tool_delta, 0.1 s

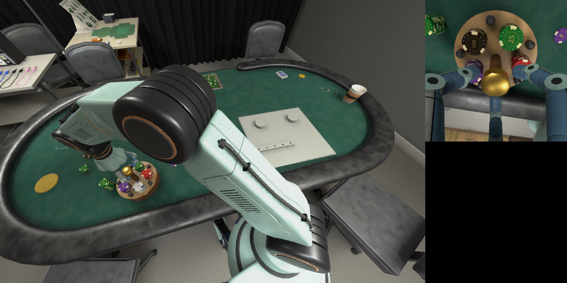R -350 546 227, 1 100 -1, 100 -1 -2, 50, tips 0 -33 147, 29 16 146, -28 15 146. Base. Camera 1477, 0 83 56, 100 0 0

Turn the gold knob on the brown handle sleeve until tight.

R500500500500500457501t500499500i501500500m500500500 B500500500
